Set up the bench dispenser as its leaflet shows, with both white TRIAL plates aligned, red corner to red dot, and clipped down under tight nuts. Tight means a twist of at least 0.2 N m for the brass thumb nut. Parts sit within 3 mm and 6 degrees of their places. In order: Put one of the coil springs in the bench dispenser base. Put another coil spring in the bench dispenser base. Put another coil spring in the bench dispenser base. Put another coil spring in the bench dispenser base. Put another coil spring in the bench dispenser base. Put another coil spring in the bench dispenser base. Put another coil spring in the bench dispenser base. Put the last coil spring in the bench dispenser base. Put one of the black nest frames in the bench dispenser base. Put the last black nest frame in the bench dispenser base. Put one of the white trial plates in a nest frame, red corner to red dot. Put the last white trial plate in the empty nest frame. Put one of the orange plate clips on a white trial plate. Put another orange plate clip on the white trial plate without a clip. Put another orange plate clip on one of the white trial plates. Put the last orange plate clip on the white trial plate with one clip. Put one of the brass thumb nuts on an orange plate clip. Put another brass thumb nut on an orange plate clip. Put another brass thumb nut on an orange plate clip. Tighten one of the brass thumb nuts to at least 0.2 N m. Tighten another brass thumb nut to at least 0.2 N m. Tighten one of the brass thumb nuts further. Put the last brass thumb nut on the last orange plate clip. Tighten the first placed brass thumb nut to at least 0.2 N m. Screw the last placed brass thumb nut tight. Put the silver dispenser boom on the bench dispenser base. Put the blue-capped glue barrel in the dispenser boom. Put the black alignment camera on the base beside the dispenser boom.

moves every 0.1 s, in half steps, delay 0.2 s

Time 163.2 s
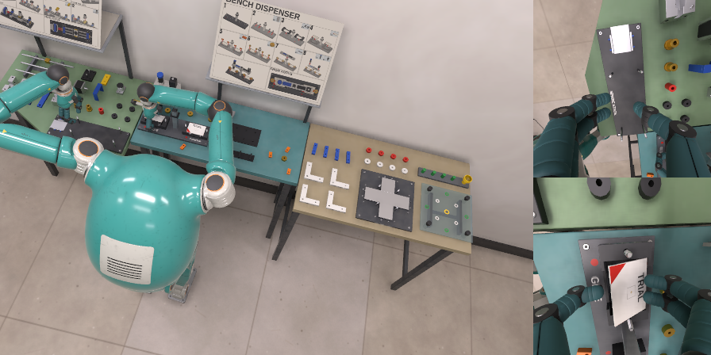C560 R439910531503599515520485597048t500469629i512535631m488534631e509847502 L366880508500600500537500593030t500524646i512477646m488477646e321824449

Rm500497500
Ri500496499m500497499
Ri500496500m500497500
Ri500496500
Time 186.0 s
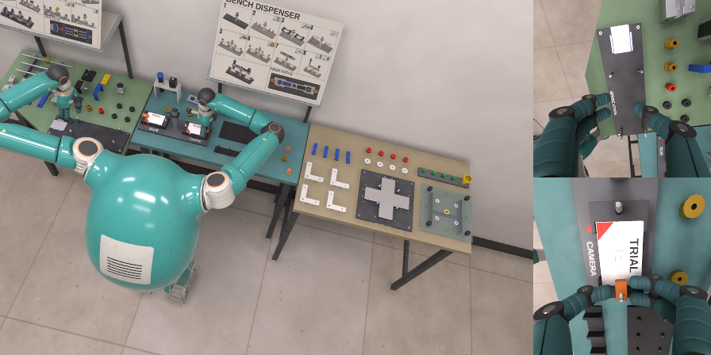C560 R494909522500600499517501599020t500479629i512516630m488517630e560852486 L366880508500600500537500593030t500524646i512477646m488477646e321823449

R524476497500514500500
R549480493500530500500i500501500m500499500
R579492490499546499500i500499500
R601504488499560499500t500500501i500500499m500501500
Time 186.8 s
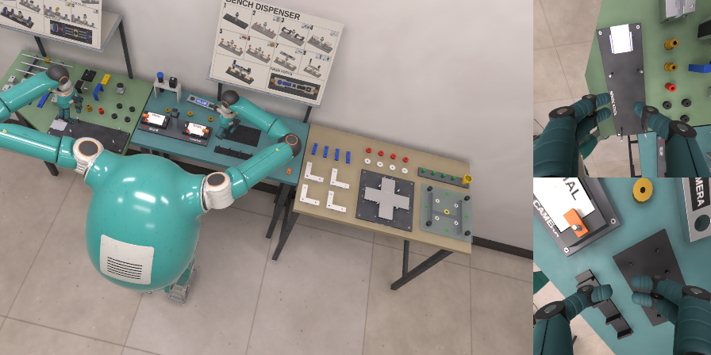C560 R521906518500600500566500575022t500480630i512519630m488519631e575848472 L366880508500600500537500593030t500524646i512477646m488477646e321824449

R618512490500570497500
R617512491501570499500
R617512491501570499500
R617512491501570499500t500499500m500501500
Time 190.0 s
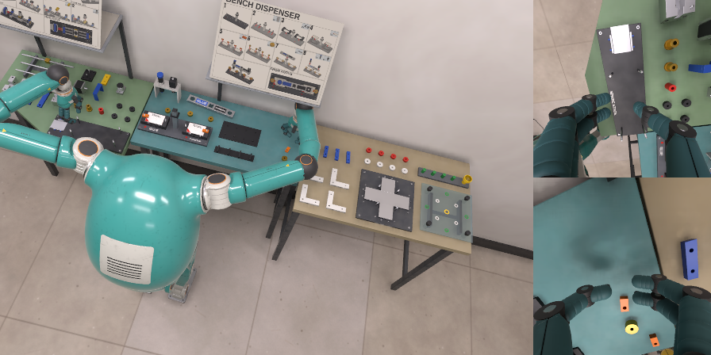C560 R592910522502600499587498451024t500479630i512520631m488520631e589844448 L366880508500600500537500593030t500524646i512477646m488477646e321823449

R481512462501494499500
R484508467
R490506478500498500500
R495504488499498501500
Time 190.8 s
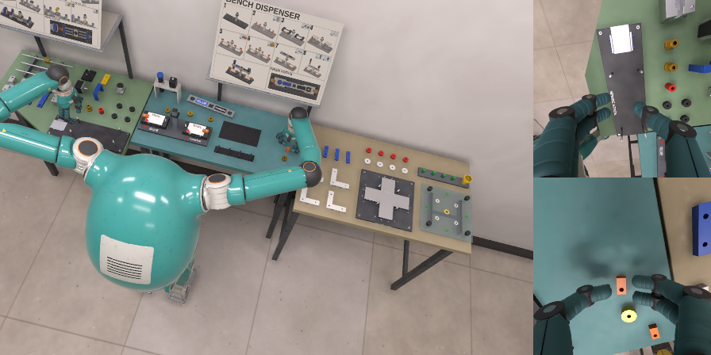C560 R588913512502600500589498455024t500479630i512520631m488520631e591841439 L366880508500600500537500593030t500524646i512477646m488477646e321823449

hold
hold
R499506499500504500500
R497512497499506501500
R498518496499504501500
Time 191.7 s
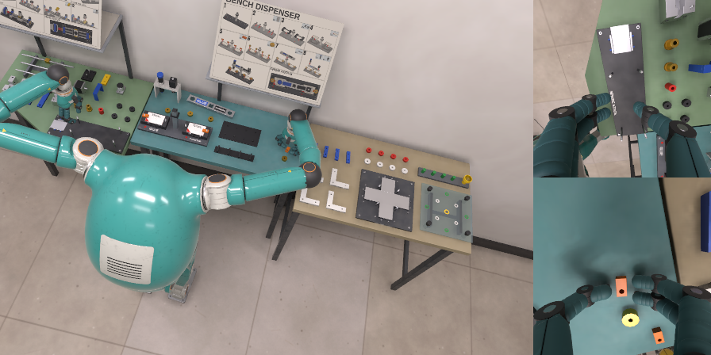C560 R587916511502600499588498453024t500479630i512520631m488520631e591842438 L366880508500600500537500593030t500524646i512477646m488477646e321823449

Ri500495500m500495500
Ri500495500m500495500
Rt500502500i500495500m500495500
Ri500495500m500495500
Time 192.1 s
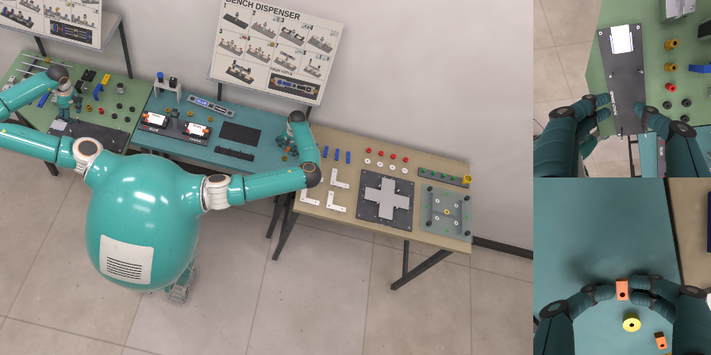C560 R587917511502600500588498453015t500484629i512515630m488516630e591842439 L366880508500600500537500593030t500524646i512477646m488477646e321823449

Rt500499500i500500499m500500499
Rt500500499i500500499m500500499
R500504500
R499492499500502500500t500502500i500498500m500499500
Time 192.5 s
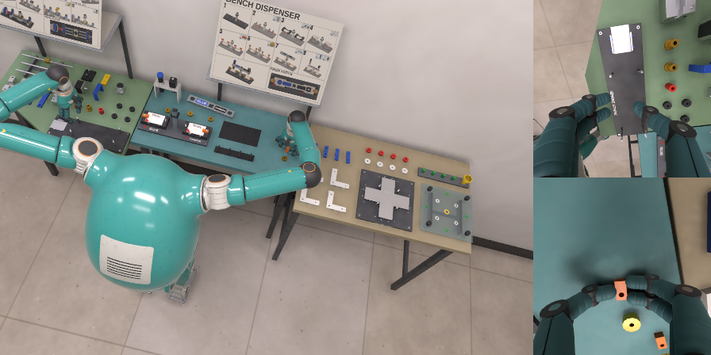C560 R587917511502600500588498453011t500484629i512512630m488513630e591842439 L366880508500600500537500593030t500524646i512477646m488477646e321823449

R494480500
R473474503500510500500m500498500
R444474506500518500500
R411478510500528500500
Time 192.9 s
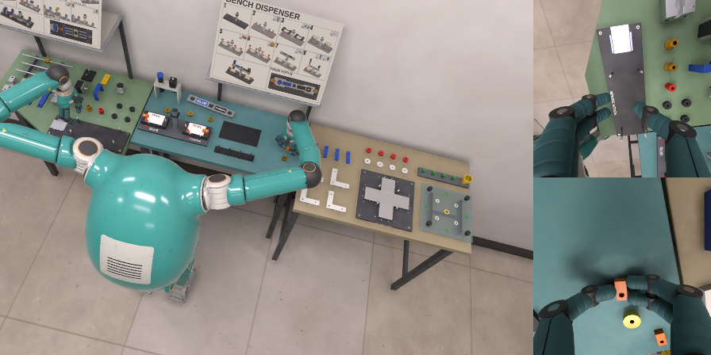C560 R586915511502600500588498452011t500484629i512512630m488513630e591842438 L366880508500600500537500593030t500524646i512477646m488477646e321823449

R389480514500536500500e490502539 Le501500499
R380482514499538501500e486504549
R378482515499540501500
R376482513499540501500
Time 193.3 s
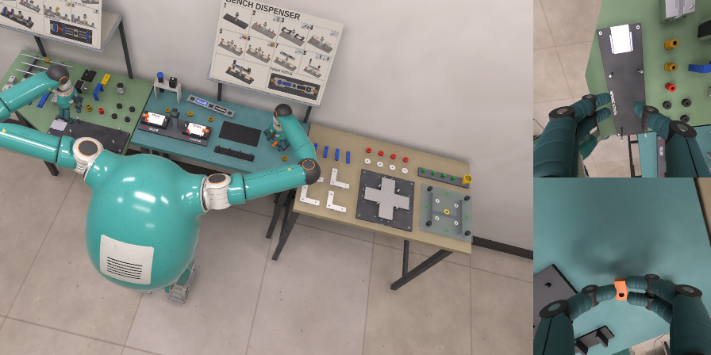C560 R568911514502600500576499436011t500484629i512512630m488513630e590842443 L366880508500600500537500593030t500524646i512477646m488477646e321823449

R375484515500540500500
R378486515499540499500
R376484516499542501500e448506582
R375484515499542501500
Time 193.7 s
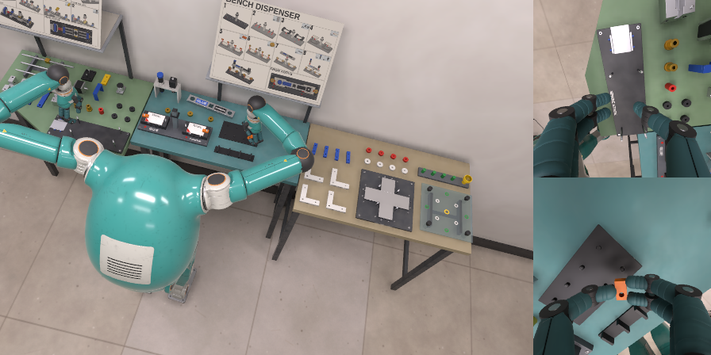C560 R541907517501600500554499416011t500484629i512512630m488513630e585845457 L366880508500600500537500593030t500524646i512477646m488477646e321823449

R376486513500540500500
R376488513500540500500
R378486515499540501500
R382490516499538501500
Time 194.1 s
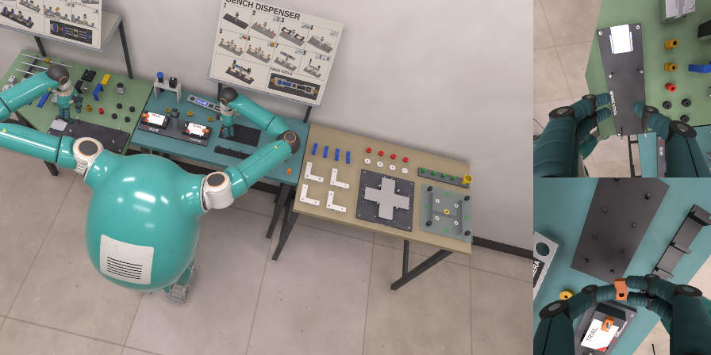C560 R510903521501600499522499402011t500484629i512512630m488513630e567847480 L366880508500600500537500593030t500524646i512477646m488477646e321823449

R392494514500536500500
R411500510501530501500
R432506507501522501500
R455508506500514500500
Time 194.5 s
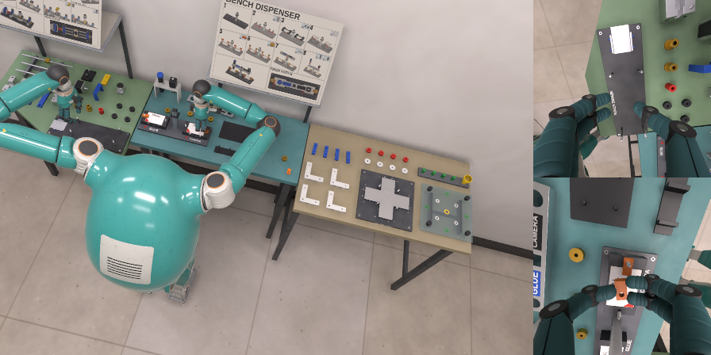C560 R487901524500600498497498400011t500484629i512512630m488513630e553847491 L366880508500600500537500593030t500524646i512477646m488477646e321823449

R472506505500508500500
R485504502501504501500
R492502501501502501500
R497502500
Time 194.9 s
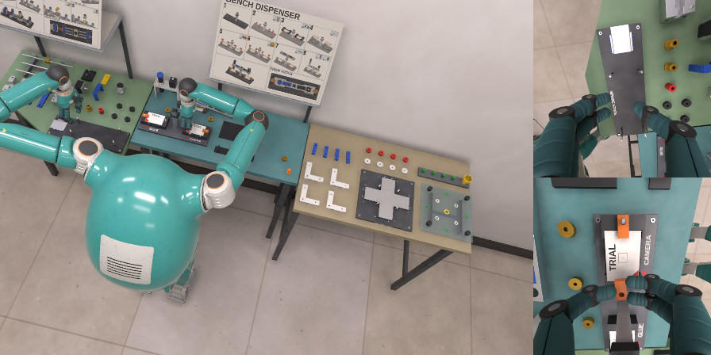C560 R476902526500600498485498401011t500484629i512512630m488513630e544848496 L366880508500600500537500593030t500524646i512477646m488477646e321823449

hold
hold
R500500500
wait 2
R499504499504504498500
R497508497508508497500
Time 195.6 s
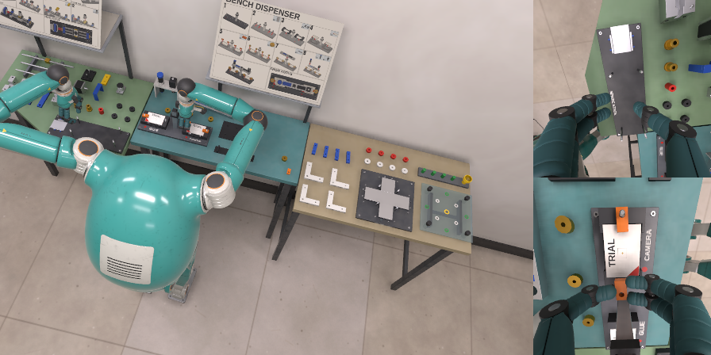C560 R475903526500600499484499401011t500484629i512512630m488513630e543849496 L366880508500600500537500593030t500524646i512477646m488477646e321823448

R498512496
R500514497501502499500
R500510500501500499500
hold
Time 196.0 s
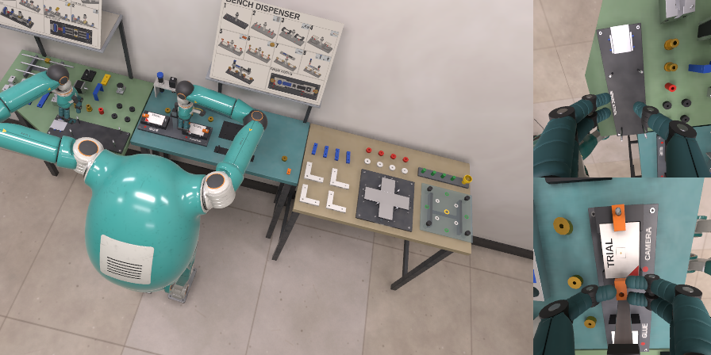C560 R474904525501600503480503402011t500484629i512512630m488513630e543849496 L366880508500600500537500593030t500524646i512477646m488477646e321823448

hold
R500506500
R500514500
R500518500e499502501
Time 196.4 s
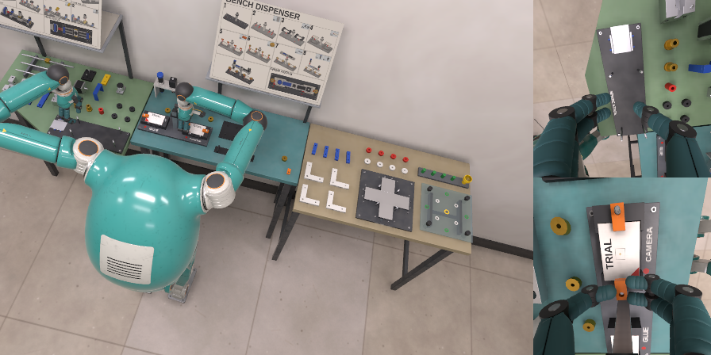C560 R474906525502600503480504402011t500484629i512512630m488513630e543850496 L366880508500600500537500593030t500524646i512477646m488477646e321823448

R500514500
Rt500501500i500499500m500499500
Rt500499500i500501500m500501500
Rt500498500i500503500m500503500
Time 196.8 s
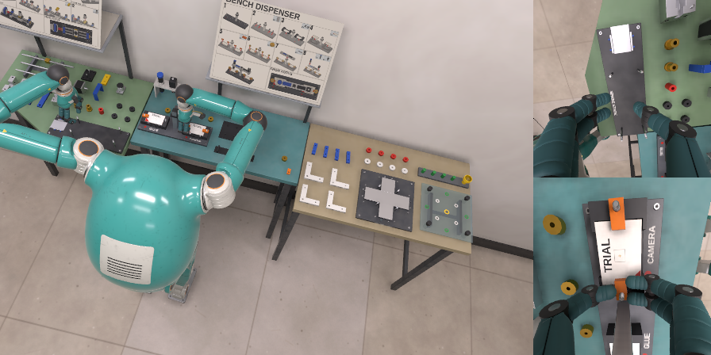C560 R474909525502600503481504402011t500484629i512512630m488513630e543850496 L366880508500600500537500593030t500524646i512477646m488477646e321823449

Rt500496500i500504500m500504500
R500502500t500496500i500504500m500504500
Rt500498500m500504501
Rt500499500i500503501
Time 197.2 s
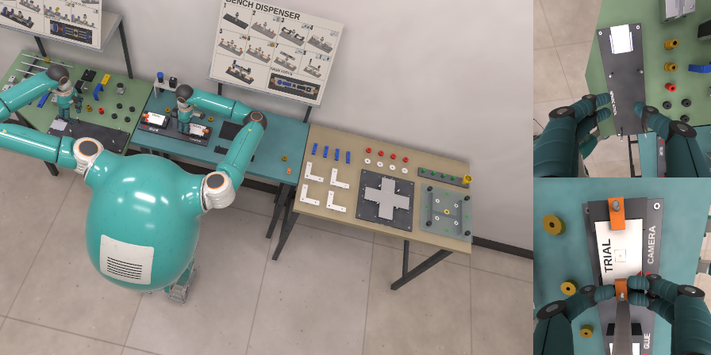C560 R474909525502600503480504402016t500482629i512515630m488515630e543850496 L366880508500600500537500593030t500524646i512477646m488477646e321823448

R500500500m500503501
R500490500m500503501
R507478498500498500500i500502500
R531474490500488500500
R558476479499478499500i500501500m500499500
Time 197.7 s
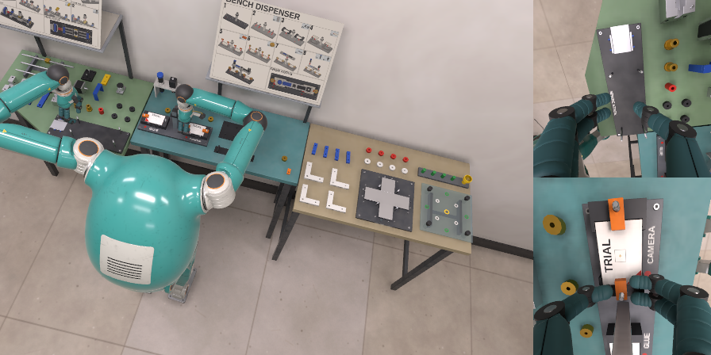C560 R474908525502600503480503402021t500480629i512517631m488518630e543850496 L366880508500600500537500593030t500524646i512477646m488477646e321823448

R589482469499466499500m500499500
R610488461499458499500m500499500
R621496457499454499500m500501500
R625500456496452499500m500501500
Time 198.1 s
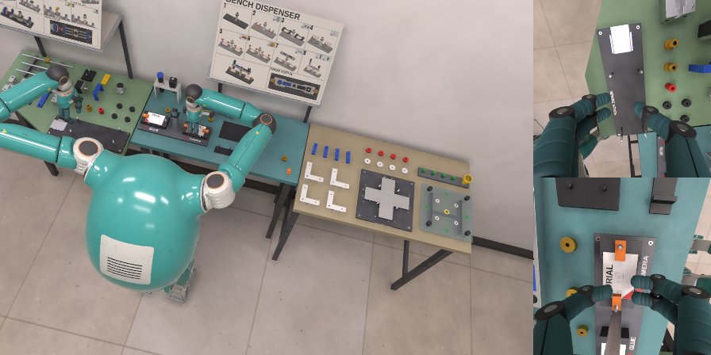C560 R486903521502600503497503400022t500480629i512518631m488518630e554847490 L366880508500600500537500593030t500524646i512477646m488477646e321823448

R623504454496452499500e589480402
R622506456499450499500i500501500
R622508456499450499500
R623512454496450499500
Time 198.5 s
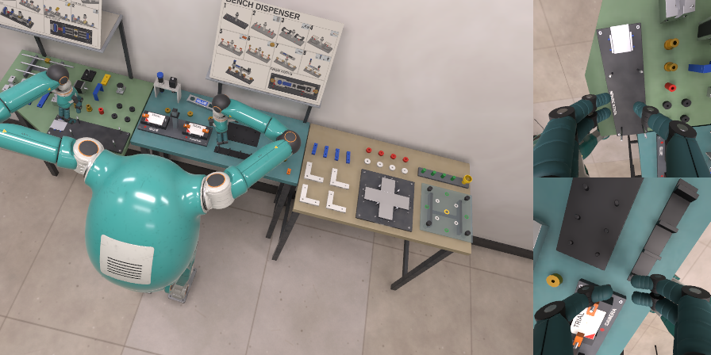C560 R514903511502600502532502405022t500480629i512518631m488519631e576844470 L366880508500600500537500593030t500524646i512477646m488477646e321823448

R622512456496452499500
R622512456499452499500t500499500
R622514456499450499500
R621514457497450500500
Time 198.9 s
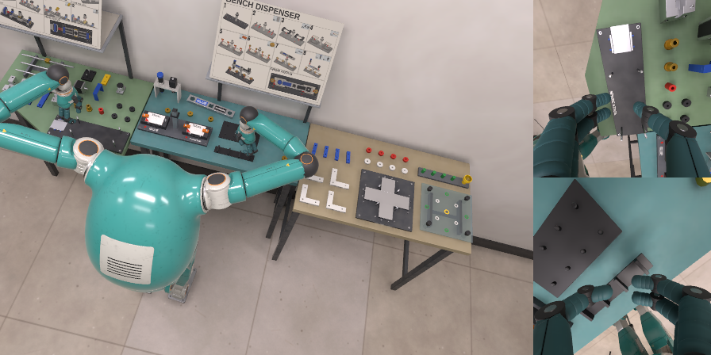C560 R544905499502600501568499427022t500480629i512519631m488519631e591837438 L366880508500600500537500593030t500524646i512477646m488477646e321823448

R619516459497452500500
R612518461499454499500
R594516466500462500500
R575510473500470500500
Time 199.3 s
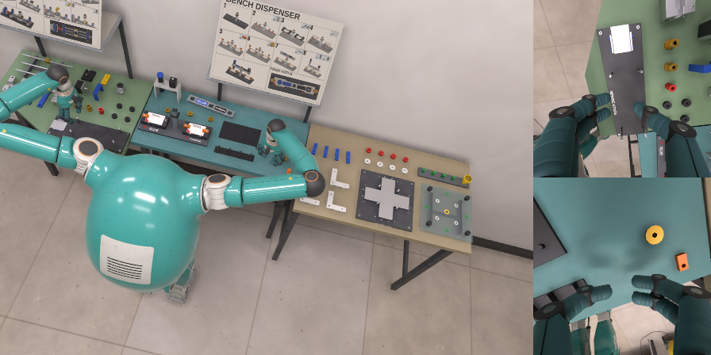C560 R568908490502600500588498452023t500479629i512519631m488519631e591831423 L366880508500600500537500593030t500524646i512477646m488477646e321823448

R551508481499478499500
R532506488499486499500
R518504495501492499500
R510502498
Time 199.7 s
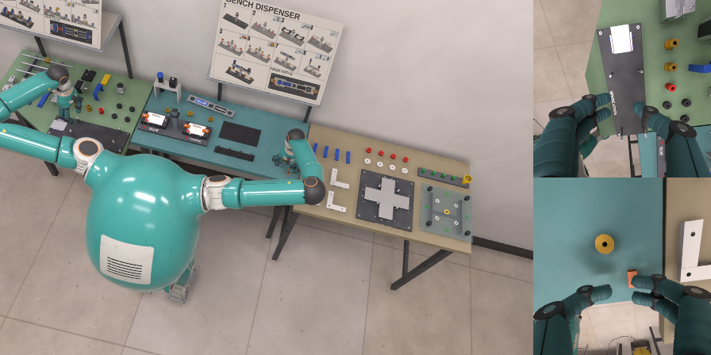C560 R585911484502600499597498474023t500479629i512519631m488519631e590826414 L366880508500600500537500593030t500524646i512477646m488477646e321823448

R504500498500498500500
R503500500
hold
hold
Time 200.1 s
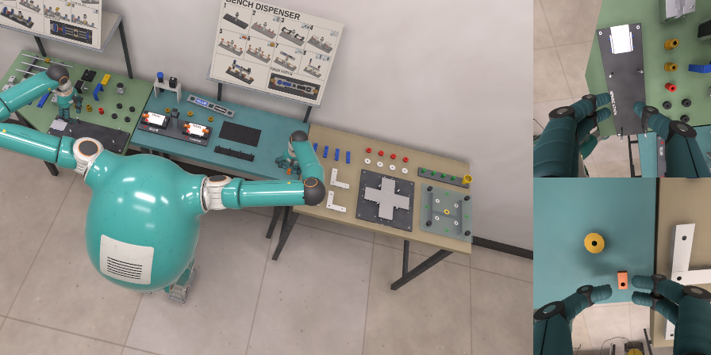C560 R587911483502600500598498478023t500479629i512519631m488519631e589826413 L366880508500600500537500593030t500524646i512477646m488477646e321823448

hold
R500508500
R503518500500502500500
R504524501
R501524501
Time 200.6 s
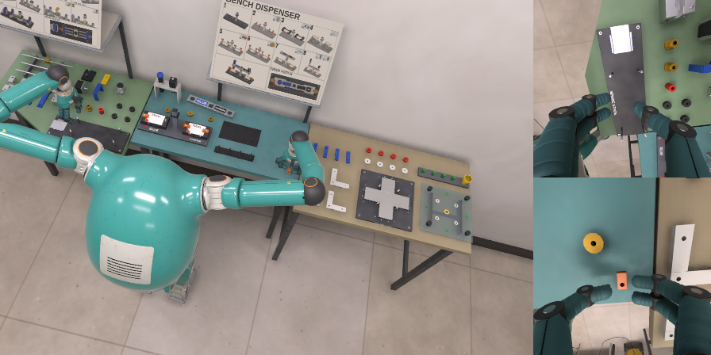C560 R588912483502600500598498478023t500479629i512519631m488519631e589826414 L366880508500600500537500593030t500524646i512477646m488477646e321823448

R500520500
R500514500t500505500i500496500m500496500
R500508500i500495500m500495500
Ri500495500
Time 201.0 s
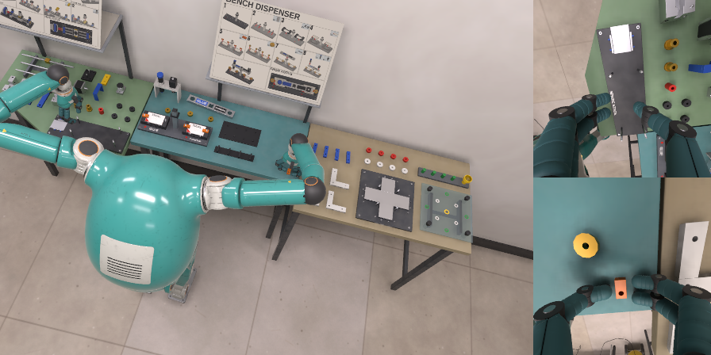C560 R588917483502600500597498477023t500479629i512519631m488519631e590827415 L366880508500600500537500593030t500524646i512477646m488477646e321823448

Rt500503500i500495500m500495500
Rt500502501i500495501m500495501
Rt500502501
Rt500499500i500500499m500501500
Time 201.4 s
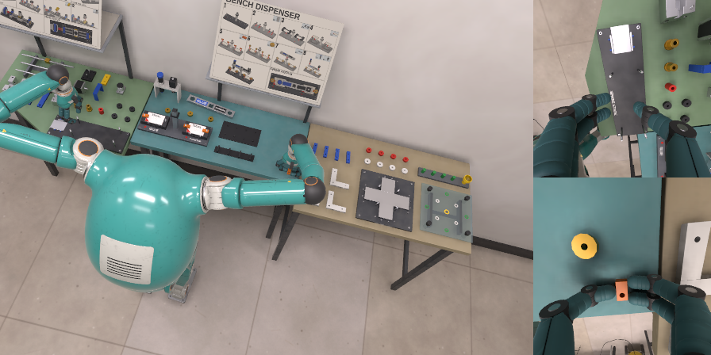C560 R588917483502600500597498477013t500484629i512514630m488514630e590827416 L366880508500600500537500593030t500524646i512477646m488477646e321823448

Rt500500499i500500499m500500499
R499504499
R499494499t500502500i500498500m500498500
R495484503
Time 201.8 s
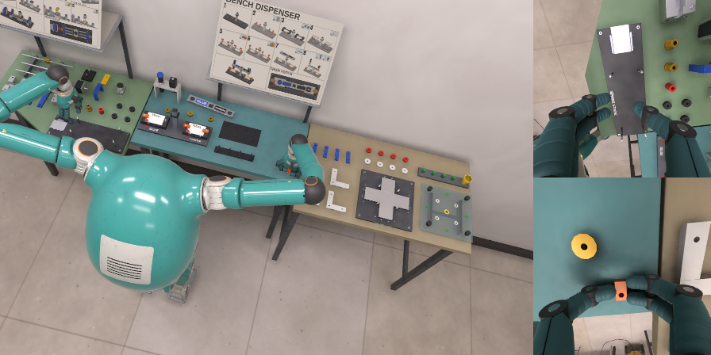C560 R588917483502600500597498477012t500484628i512513630m488513630e590827415 L366880508500600500537500593030t500524646i512477646m488477646e321823449

R479476521500494500500
R457478539500490500500
R434484559500484500500t500503499i500498499m500498499
R418488577500480500500e506542578
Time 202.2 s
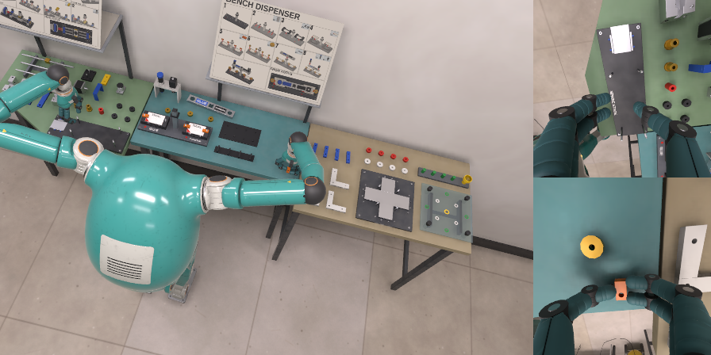C560 R586914485502600500598498479011t500484629i512512631m488512631e590828416 L366880508500600500537500593030t500524646i512477646m488477646e321823449

R407492584500478500500
R403494585500478500500
R402500581500478500500
R397500577501478501500
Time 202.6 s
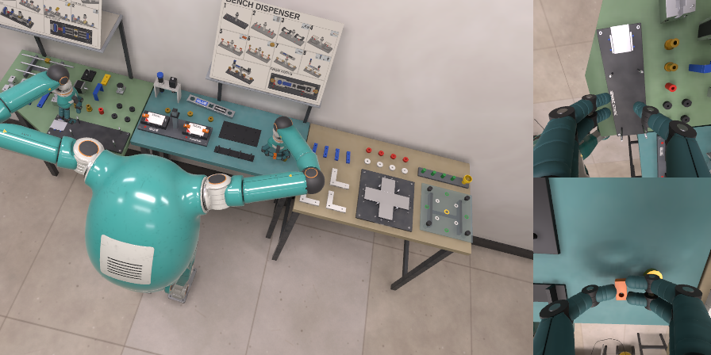C560 R569911501502600500600498493011t500485629i512512631m488512631e591836432 L366880508500600500537500593030t500524646i512477646m488477646e321824449

R391498569501480501500e462528600
R388498561500480500500
R384496552500478500500
R381496547500478500500
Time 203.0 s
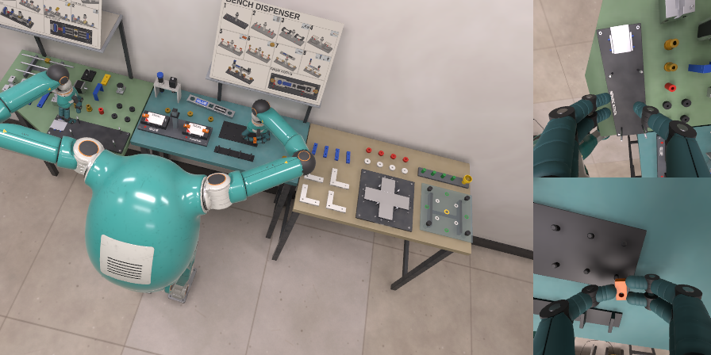C560 R546911518502600501600498509011t500485629i512512631m488512631e586845455 L366880508500600500537500593030t500524646i512477646m488477646e321823449

R381492541501478501500
R382494537501478501500
R386494535501480501500e421502571
R389494535500480500500
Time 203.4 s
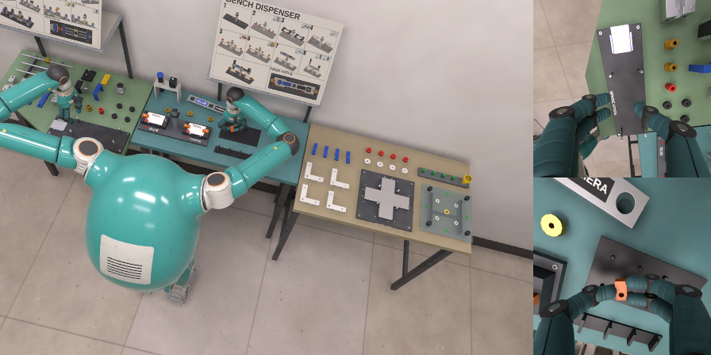C560 R520910529501600501597498526011t500485629i512512631m488512631e572850476 L366880508500600500537500593030t500524646i512477646m488477646e321823449

R385492537501480499500
R379494537503478500500
R378494539501476501500
R379492534501472501500
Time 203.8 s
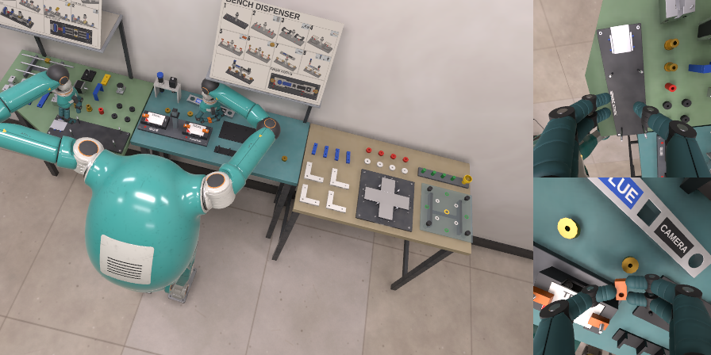C560 R491908539502600501591498542011t500485629i512512631m488512631e547851494 L366880508500600500537500593030t500524646i512477646m488477646e321823449

R389486514501456501500
R406480489501440501500
R430474462500428500500
R447474445501422499500
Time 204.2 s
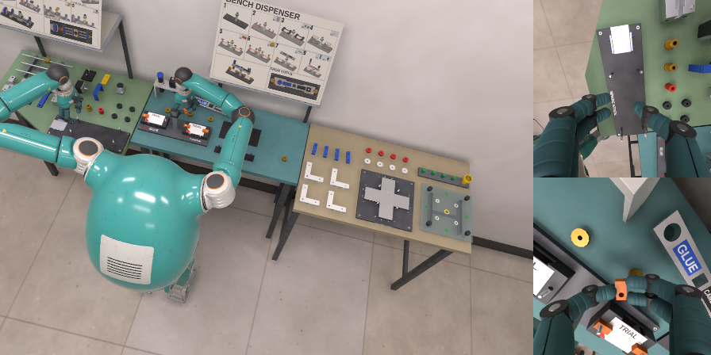C560 R468907544501600501578498562011t500485629i512512631m488512631e529850500 L366880508500600500537500593030t500524646i512477646m488477646e321823449

R457486446501432501500
R462496458500448500500
R472504475500466500500
R479504484500480500500
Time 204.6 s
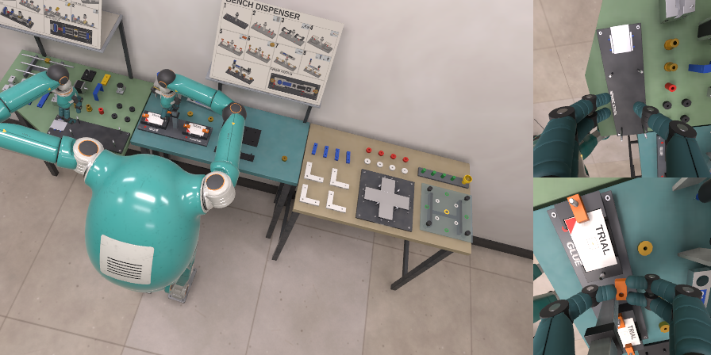C560 R455902535501600503535497594011t500485629i512512631m488512631e522847501 L366880508500600500537500593030t500524646i512477646m488477646e321823449

R488504492497490500500
R494502498
R499502499500498500500
R499502499
